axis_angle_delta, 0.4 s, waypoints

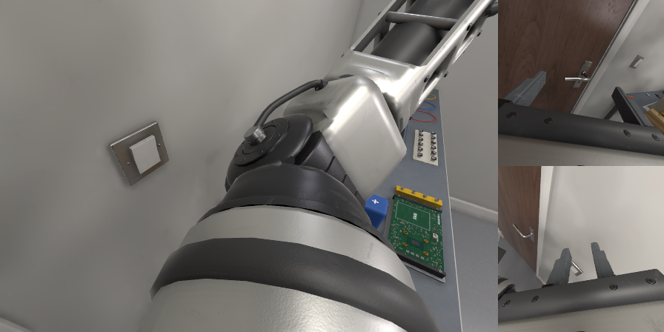R 165 -260 659, 86 11 -50, 42 -72 56, 34. L 291 266 268, 61 -79 -7, -77 -61 18, 110. Base. Head -78 40. Camera 58 -83 512, 16 -75 -64, -98 -21 0

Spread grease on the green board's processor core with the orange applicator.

right position: 5.0 -7.2 -1.5; rotation: -0.90 -0.33 0.30 22.1
base: 0.0 0.0 0.0
head: -0.3 0.0
